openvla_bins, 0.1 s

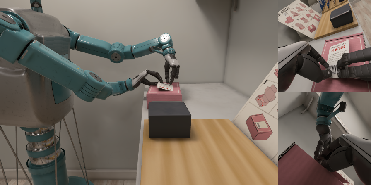R 105 -53 889, 94 34 -5, 30 -90 -32, 0, tips 15 42 124, 23 52 125, 6 53 125. L 151 -56 876, -13 97 20, -45 -24 86, 1, tips 15 -35 124, 16 -59 126, 6 -44 75. Base. Camera 1118, -4 -96 -28

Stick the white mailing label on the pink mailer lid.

128 128 128 128 128 128 0 128 128 128 128 128 128 128 128 128 128 129 128 128 128 128 3 128 128 128 128 128 128 128 128 128 128 128 128
